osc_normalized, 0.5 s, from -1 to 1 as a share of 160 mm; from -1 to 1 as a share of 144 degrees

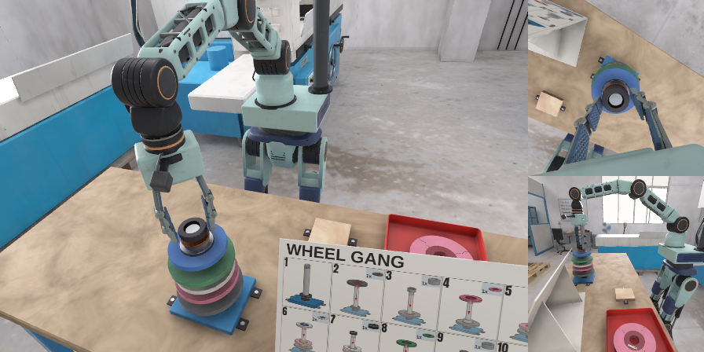R 680 61 244, 0 -1 -100, 69 -72 1, 61. Base. Camera 1015 385 662, -73 -34 -59, -36 93 -9

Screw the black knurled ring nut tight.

[-0.003, -0.001, -0.004, 0.001, 0.002, 0.436, 0.12, 0.000, 0.000, 0.000]
